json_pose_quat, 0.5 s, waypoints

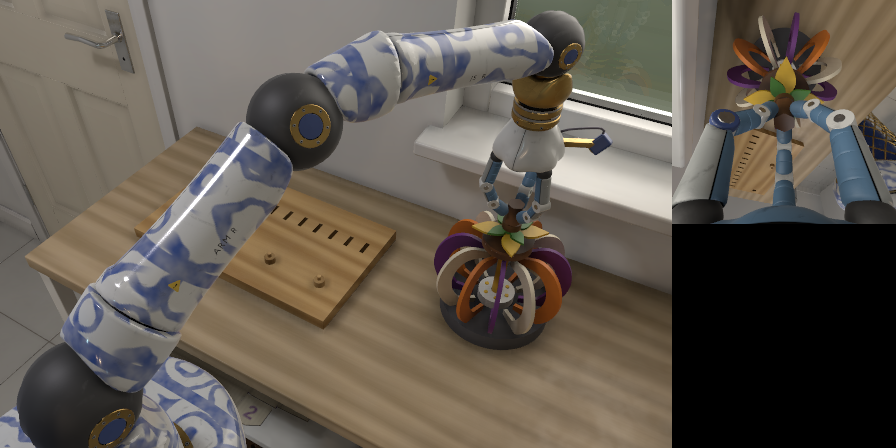R 615 -252 226, 1 -1 -100, -100 10 -1, 16, tips 0 -16 147, 14 8 147, -14 9 146. Base. Camera -85 -388 816, 62 39 -68, 52 -86 -2
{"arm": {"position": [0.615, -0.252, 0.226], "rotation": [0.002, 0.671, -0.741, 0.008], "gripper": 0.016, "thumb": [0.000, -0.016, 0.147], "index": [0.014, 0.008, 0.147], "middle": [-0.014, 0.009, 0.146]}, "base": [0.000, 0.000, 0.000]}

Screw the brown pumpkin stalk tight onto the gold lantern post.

{"arm": {"position": [0.615, -0.251, 0.227], "rotation": [0.001, 0.700, -0.714, 0.008], "gripper": 0.021, "thumb": [0.000, -0.019, 0.146], "index": [0.015, 0.009, 0.147], "middle": [-0.016, 0.009, 0.146]}}
